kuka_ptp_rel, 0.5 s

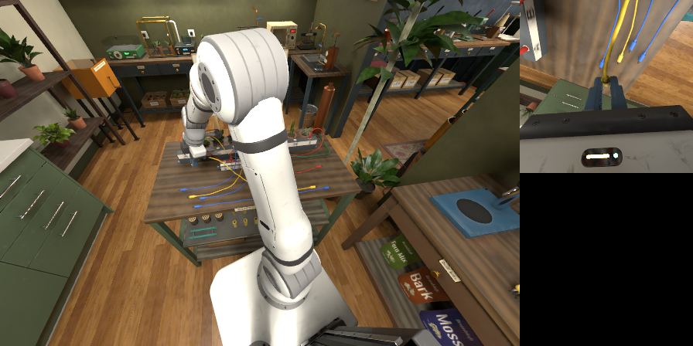R joints -10 19 111 20 39 78, 565 135 208, 18 25 -95, -97 -10 -21, 11. Torso joints 551. Base. Head -26 49. Camera -7 115 719, 59 -29 -75, -45 -90 0

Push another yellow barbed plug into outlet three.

PTP_REL {A1 4.25, A2 0.79, A3 -5.00, A4 -23.24, A5 3.04, A6 1.23}
GRIP(0.3)
